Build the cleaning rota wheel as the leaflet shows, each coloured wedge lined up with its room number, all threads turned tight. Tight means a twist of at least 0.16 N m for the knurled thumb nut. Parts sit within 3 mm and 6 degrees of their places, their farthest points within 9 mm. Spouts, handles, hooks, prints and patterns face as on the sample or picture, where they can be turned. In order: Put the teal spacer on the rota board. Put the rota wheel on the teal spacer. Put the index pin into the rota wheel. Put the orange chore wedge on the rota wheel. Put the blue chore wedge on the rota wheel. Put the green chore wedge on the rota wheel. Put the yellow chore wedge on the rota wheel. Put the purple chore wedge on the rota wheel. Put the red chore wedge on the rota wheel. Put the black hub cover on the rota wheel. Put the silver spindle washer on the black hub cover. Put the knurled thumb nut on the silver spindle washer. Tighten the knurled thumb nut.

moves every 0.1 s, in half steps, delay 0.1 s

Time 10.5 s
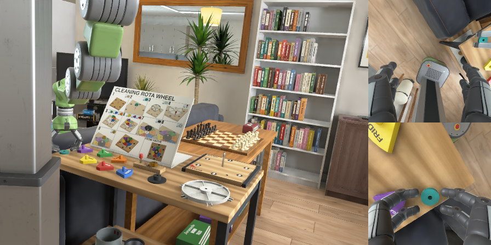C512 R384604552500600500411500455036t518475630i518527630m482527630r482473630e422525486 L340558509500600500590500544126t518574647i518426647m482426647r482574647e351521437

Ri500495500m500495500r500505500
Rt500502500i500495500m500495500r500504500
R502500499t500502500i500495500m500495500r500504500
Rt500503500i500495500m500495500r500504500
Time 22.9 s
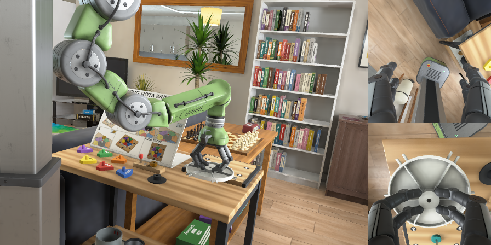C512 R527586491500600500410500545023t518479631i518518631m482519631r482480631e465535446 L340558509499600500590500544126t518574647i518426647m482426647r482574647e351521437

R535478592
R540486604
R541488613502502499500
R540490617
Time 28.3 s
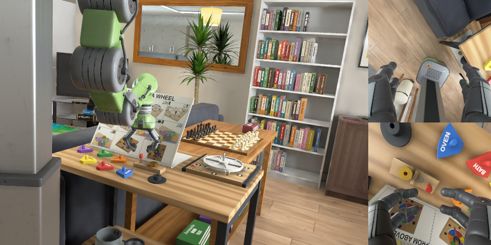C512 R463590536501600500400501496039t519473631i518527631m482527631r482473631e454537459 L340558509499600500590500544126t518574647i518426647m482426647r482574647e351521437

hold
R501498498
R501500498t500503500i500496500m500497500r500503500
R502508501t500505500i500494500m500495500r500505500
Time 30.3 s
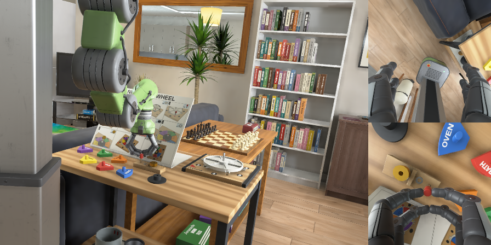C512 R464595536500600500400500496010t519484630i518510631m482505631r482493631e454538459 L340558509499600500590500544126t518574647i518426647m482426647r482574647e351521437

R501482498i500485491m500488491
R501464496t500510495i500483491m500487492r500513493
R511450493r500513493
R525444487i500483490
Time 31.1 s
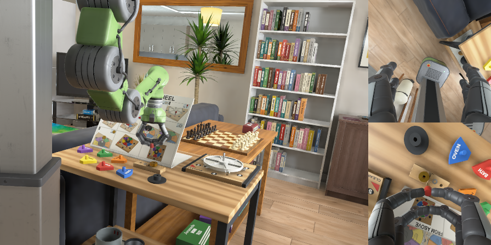C512 R476582530500600501400500496009t519485631i518510631m482505630r482494629e456535457 L340558509500600500590500544126t518574647i518426647m482426647r482574647e351521437

R625500460
R629502468498498499500
R632502479
R632502484
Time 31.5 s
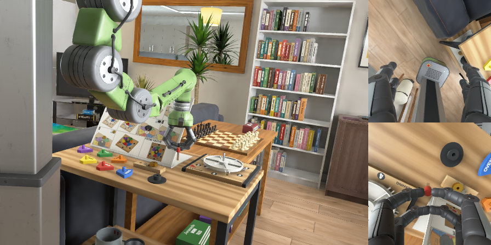C512 R502582523499600500400499495009t519485631i518510631m482505630r482494629e463533457 L340558509500600500590500544126t518574647i518426647m482426647r482574647e351521437

R633502490
R632502492
R625504494
R612508494
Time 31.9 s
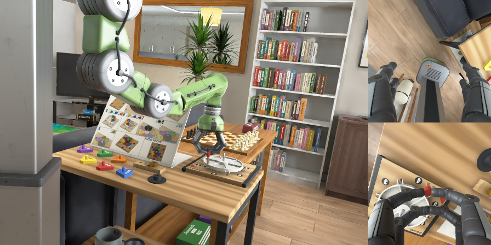C512 R529583521499600500400499495009t519485631i518510631m482505630r482494629e476530464 L340558509500600500590500544126t518574647i518426647m482426647r482574647e351521437

R583512496
R551514497
R523508499
R506500500
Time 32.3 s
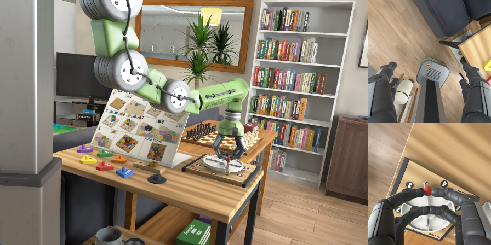C512 R545586520499600500400499495009t519485631i518510631m482505630r482494629e488526468 L340558509499600500590500544126t518574647i518426647m482426647r482574647e351521437

hold
hold
hold
hold
R497500503
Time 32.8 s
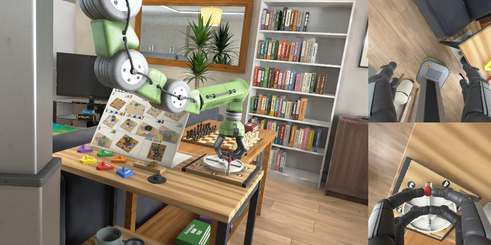C512 R546586520500600500400500495009t519485631i518510631m482505630r482494629e488526468 L340558509499600500590500544126t518574647i518426647m482426647r482574647e351521437

R496500507
R496504505
R498508501
R498512499
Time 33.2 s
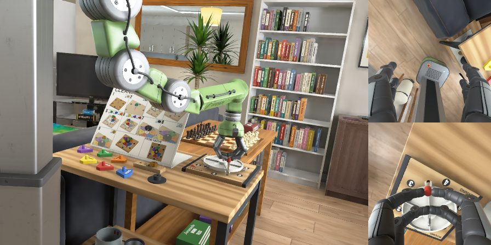C512 R545587521500600500400500495009t519485631i518510631m482505630r482494629e488526469 L340558509499600500590501544126t518574647i518426647m482426647r482574647e351521437

R498512499
R498512499
R499512498
R499514498
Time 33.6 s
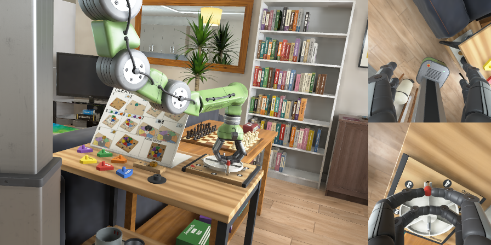C512 R545590522500600500400500495009t519485631i518510631m482505630r482494629e488527469 L340558509499600500590501544126t518574647i518426647m482426647r482574647e351521437

R499514498
hold
hold
hold
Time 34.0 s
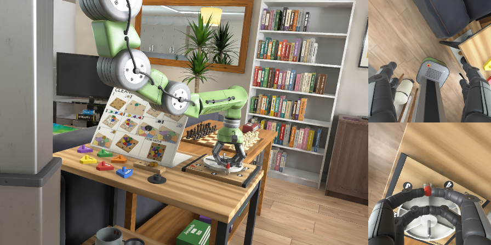C512 R545593521500600500400500495009t519485631i518510631m482505630r482494629e488527469 L340558509499600500590501544126t518574647i518426647m482426647r482574647e351521437

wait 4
R499504498
R499508498
R499510498
R498508499
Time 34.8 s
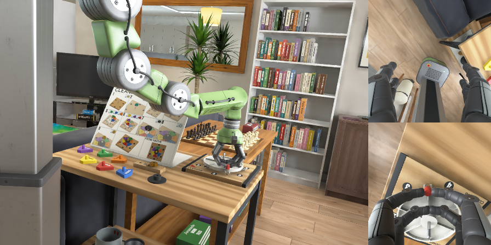C512 R545594521500600500400500495009t519485631i518510631m482505630r482494629e488528469 L340558509499600500590500544126t518574647i518426647m482426647r482574647e351521437

hold
R499500498
hold
R499498498
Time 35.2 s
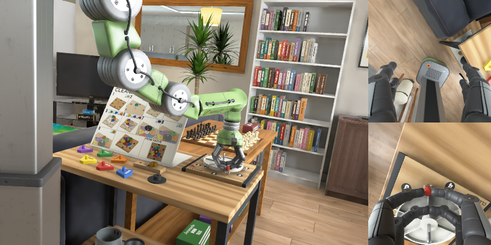C512 R545595521500600500400500495009t519485631i518510631m482505630r482494629e488528469 L340558509499600500590501544126t518574647i518426647m482426647r482574647e351521437

Rt500508496i501487492m500490494r500510494
Rt500503499i500495498m500496498r500504498
R498496499t500499500i500501500m500501500r500499500
Rt500499500m500501500
R499494498t500498500i500502500m500502500r500498500
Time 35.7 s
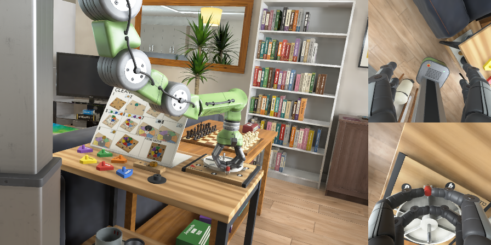C512 R545595521500600500400500495010t519484631i518511632m482506630r482493630e488528469 L340558509499600500590501544126t518574647i518426647m482426647r482574647e351521437

R499494498t500498499i500502499m500502499r500498499
R499494498t500495499i500507499m500507500r500493500
R499494498t500491499i500511499m500515500r500486500
R497490497t499490501i500512499m500517500r500484501
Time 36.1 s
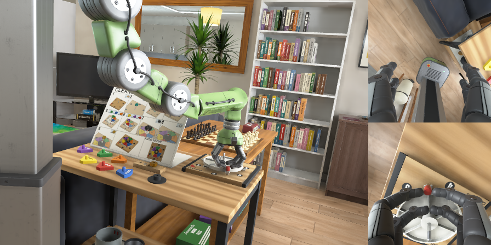C512 R545595521500600500400500495016t519481630i518514631m482509630r482491629e488528469 L340558509499600500590501544126t518574647i518426647m482426647r482574647e351521437

R490482499502500501500t499495502
R477478499506498500500t499499501
R448480501506496500500m500503500
R415488499506490502500t500501499m500501501
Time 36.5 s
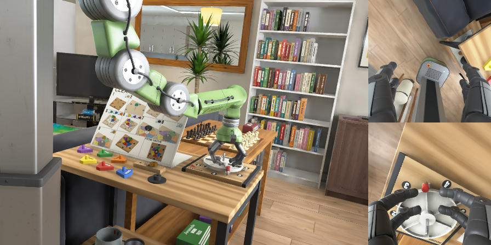C512 R544592522500600502400500494036t518473632i518525630m482525630r482475630e487528468 L340558509499600500590501544126t518574647i518426647m482426647r482574647e351521437

R389494502506476502500
R374498504506464502500
R368498508506458502500
R367498510505458504500
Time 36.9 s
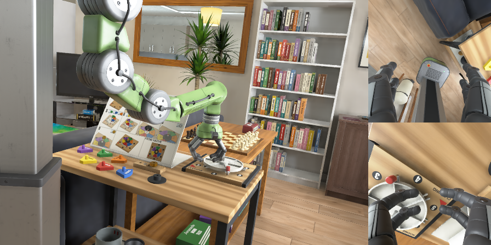C512 R522590523499600506402501479036t518474631i518526630m482526631r482475630e473534460 L340558509499600500590501544126t518574647i518426647m482426647r482574647e351521437

R366500514507456504500
R370500517507456504500
R370500523505456506500
R370500528505456506500
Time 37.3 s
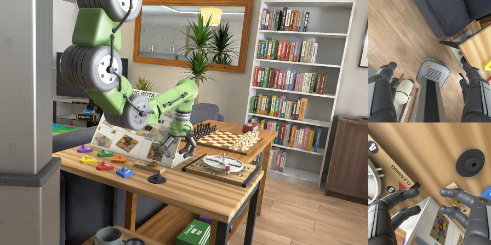C512 R495590526496599510413501450036t518474631i518526630m482526631r482475630e461537453 L340558509499600500590501544126t518574647i518426647m482426647r482574647e351521437

R371500532505456506500
R372500536504456507500
R373500539504456507500
R377502542504458507500
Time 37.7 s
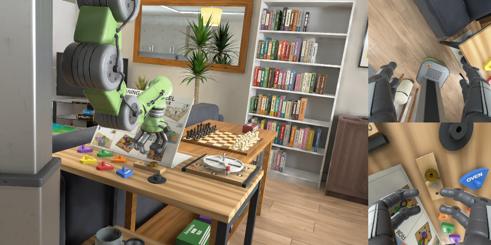C512 R468590533490599510433500426036t518474631i518526630m482526631r482475630e456538452 L340558509499600500590501544126t518574647i518426647m482426647r482574647e351521437

R383508540504464507500
R395514535504472507500
R426522524506484508500
R456524514504492507500
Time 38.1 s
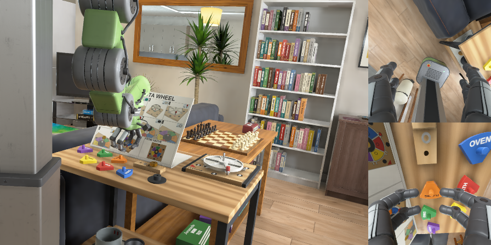C512 R444592541484598508454500411036t518474631i518526630m482526631r482475630e452538459 L340558509499600500590500544126t518574647i518426647m482426647r482574647e351521437

R479516506503498505500
hold
hold
hold
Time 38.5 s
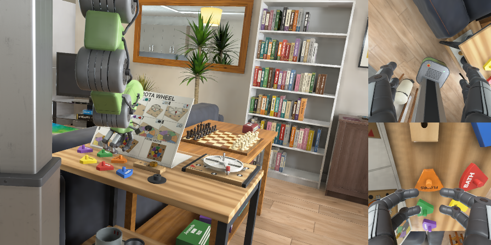C512 R438595543480598509457500410036t518474631i518526630m482526631r482475630e451539460 L340558509499600500590500544126t518574647i518426647m482426647r482574647e351521437

hold
R501500498
R502500499
R502502499
hold
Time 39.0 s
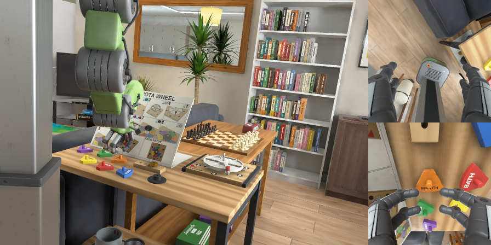C512 R438596543480598510457500410036t518474631i518526630m482526631r482475630e451539460 L340558509500600500590500544126t518574647i518426647m482426647r482574647e351521437

hold
hold
R501506496t500506500i500495500m500495500r500505500
R502516494500498500500
R500522494m500495500r500505500
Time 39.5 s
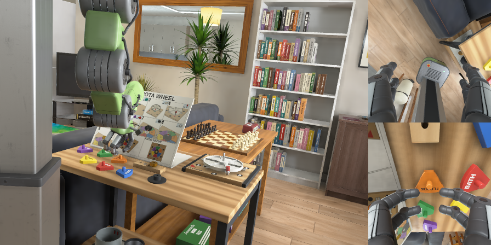C512 R438597543480598510457500410031t518477631i518524630m482524631r482476630e451539460 L340558509500600500590500544126t518574647i518426647m482426647r482574647e351521437

R499522496t500502500i500495500m500495500r500505500
Rt500502500i500495500m500495500r500505500
R501504498i500495500m500495500r500505500
Rt500503500i500495500m500495500r500505500
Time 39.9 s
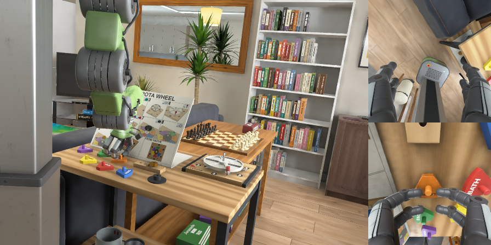C512 R438600543480598509457500410021t518481631i518518630m482518631r482482630e451540459 L340558509499600500590500544126t518574647i518426647m482426647r482574647e351521437

Rt500503500i500495500m500495500r500505500
Rt500504500i500495500m500495500r500505500
Rt500504500i500495500m500495500r500505500
Rt500504500i500495500m500495500r500505500
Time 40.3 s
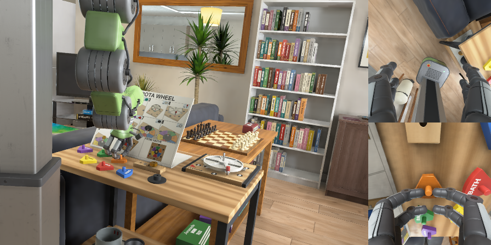C512 R438601543480598509457500410012t518485631i518512630m482512631r482488630e451540459 L340558509499600500590500544126t518574647i518426647m482426647r482574647e351521437

Rt500504500i500495500m500495500r500505500
Rt500499500i500501500m500495500r500505500
Rt500501499i500498499m500499499r500501500
Rt500505497i500493496m500495496r500505497
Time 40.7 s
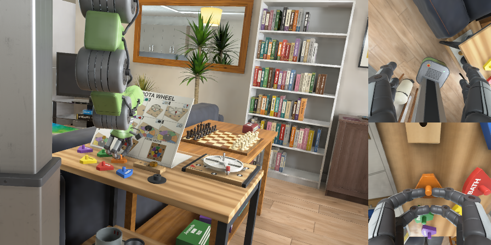C512 R439600543480598509457500410010t518486632i518511631m482507631r482493631e451540459 L340558509500600500590500544126t518574647i518426647m482426647r482574647e351521437

Rt500509495i500487493m500490493r500509493
R501496498t500510494i500485491m500487491r500512491
R501478498
R502456499t500510494i500485491m500487492r500512492
R507432498502508501500
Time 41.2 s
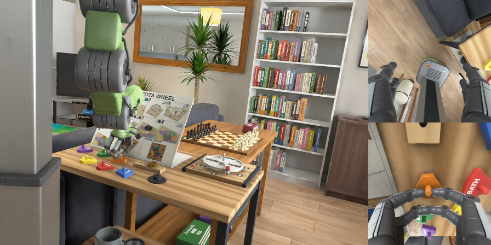C512 R439599542480598509458500409006t518487630i518510630m482506629r482494629e451540459 L340558509499600500590500544126t518574647i518426647m482426647r482574647e351521437

R514416496502516501500
R525416493500528500500
R536424492498538499500
R547436491498544501500
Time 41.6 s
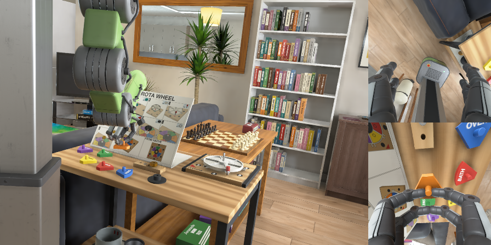C512 R441584542481597513448501415006t518488630i518510630m482506629r482494629e452537458 L340558509500600500590500544126t518574647i518426647m482426647r482574647e351521437

R557450490498546501500
R569464487500546500500
R579478486500550500500
R595488483498558499500
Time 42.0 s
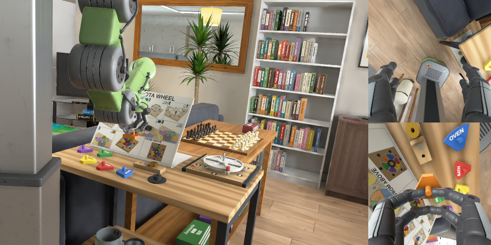C512 R453573540485597518423500436006t518488630i518510630m482506629r482494629e454535456 L340558509500600500590500544126t518574647i518426647m482426647r482574647e351521437

R606496482498564499500
R618500483499570498500
R623498487501574498500
R626498490501576498500
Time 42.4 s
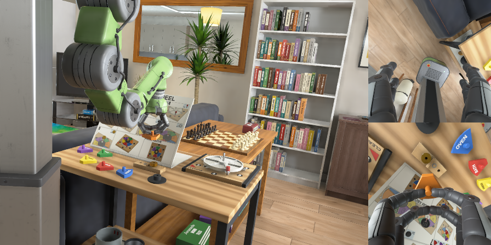C512 R475572537494597522403499476006t518488630i518510630m482506629r482494629e457537454 L340558509500600500590500544126t518574647i518426647m482426647r482574647e351521437

R628498493501576498500
R626500496498576499500
R627500501498576499500
R628498505501576498500
